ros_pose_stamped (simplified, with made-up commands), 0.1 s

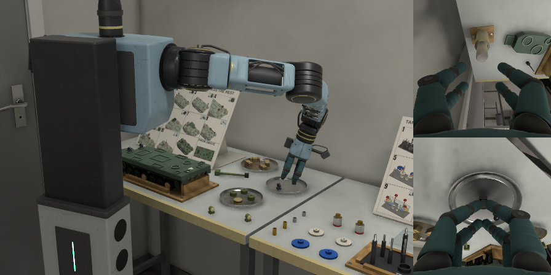R 461 -382 817, -7 30 -95, -97 -24 0, 1, tips 18 -7 131, 19 11 131, -19 6 131, -19 -6 131. L 531 365 937, -24 10 -97, -39 -92 0, 48, tips 19 32 131, 19 -32 131, -19 -32 131, -19 31 131. Base. Camera -1081 -774 1449, 87 39 -30, 41 -91 0
right_pose: {position: {x: 0.4610, y: -0.3817, z: 0.8171}, orientation: {x: -0.777, y: 0.610, z: 0.122, w: 0.096}}
right_gripper: {position: 0.0013}
right_thumb: {thumb_x: 0.0182, thumb_y: -0.0065, thumb_z: 0.1310}
right_index: {index_x: 0.0186, index_y: 0.0110, index_z: 0.1311}
right_middle: {middle_x: -0.0186, middle_y: 0.0063, middle_z: 0.1310}
right_ring: {ring_x: -0.0186, ring_y: -0.0063, ring_z: 0.1310}
left_pose: {position: {x: 0.5315, y: 0.3646, z: 0.9373}, orientation: {x: -0.972, y: 0.196, z: 0.127, w: 0.027}}
left_gripper: {position: 0.0475}
left_thumb: {thumb_x: 0.0186, thumb_y: 0.0318, thumb_z: 0.1313}
left_index: {index_x: 0.0186, index_y: -0.0319, index_z: 0.1309}
left_middle: {middle_x: -0.0186, middle_y: -0.0317, middle_z: 0.1307}
left_ring: {ring_x: -0.0186, ring_y: 0.0315, ring_z: 0.1307}
base: {forward: 0.0000, left: 0.0000, turn_left: 0.000}

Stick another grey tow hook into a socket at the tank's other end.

right_pose: {position: {x: 0.4340, y: -0.3235, z: 0.8413}, orientation: {x: -0.741, y: 0.653, z: 0.116, w: 0.103}}
right_gripper: {position: 0.0000}
right_thumb: {thumb_x: 0.0182, thumb_y: 0.0032, thumb_z: 0.1259}
right_index: {index_x: 0.0186, index_y: -0.0045, index_z: 0.1238}
right_middle: {middle_x: -0.0186, middle_y: -0.0088, middle_z: 0.1230}
right_ring: {ring_x: -0.0186, ring_y: 0.0087, ring_z: 0.1230}
left_pose: {position: {x: 0.5310, y: 0.3647, z: 0.9376}, orientation: {x: -0.972, y: 0.197, z: 0.127, w: 0.027}}
left_gripper: {position: 0.0480}
left_thumb: {thumb_x: 0.0186, thumb_y: 0.0320, thumb_z: 0.1313}
left_index: {index_x: 0.0186, index_y: -0.0324, index_z: 0.1317}
left_middle: {middle_x: -0.0186, middle_y: -0.0315, middle_z: 0.1307}
left_ring: {ring_x: -0.0186, ring_y: 0.0314, ring_z: 0.1307}
